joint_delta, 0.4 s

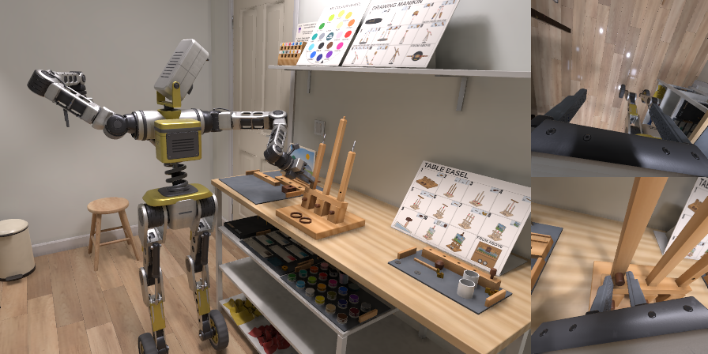R joints 83 123 115 99 -44 -99 27, -385 -460 157, -19 -79 -59, -90 -9 42, 24. L joints -20 126 35 105 125 -90 32, 382 315 329, 0 0 -100, 0 -100 0, 110. Torso joints 465. Base. Camera -1531 488 612, 81 -51 -29, -53 -85 3

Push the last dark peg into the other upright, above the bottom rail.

R499515492501489481492500 L501499500500500500500500 B500500500
